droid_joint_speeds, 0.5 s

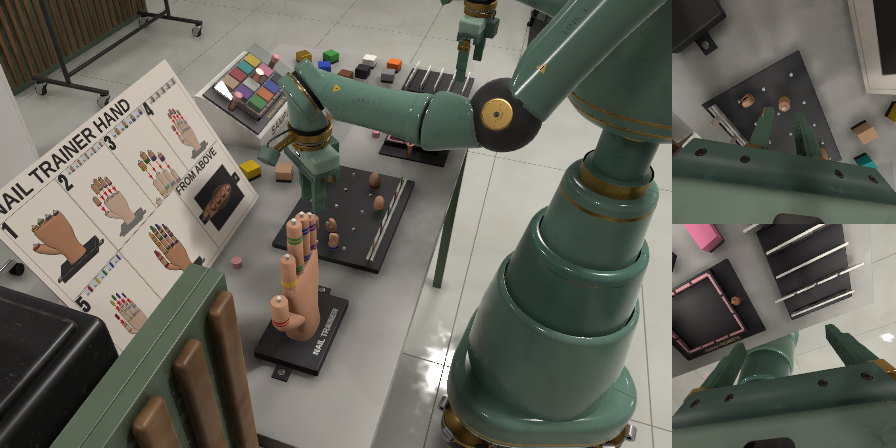R joints 6 -1 -9 100 48 -132 57, 366 -189 107, 0 0 -100, 0 -100 0, 110. L joints 23 26 -12 69 63 -107 -85, 445 376 76, -2 -1 -100, 86 -51 -1, 29. Torso joints 498. Base. Camera 46 1017 693, 36 -65 -67, -87 -49 1

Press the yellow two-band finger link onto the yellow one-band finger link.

[0.00, 0.00, 0.00, 0.00, 0.00, 0.00, 0.00, 0.00, 0.01, -0.01, -0.01, -0.02, -0.01, 0.02, -0.01, 0.74, 0.000, 0.000, 0.000, 0.000]
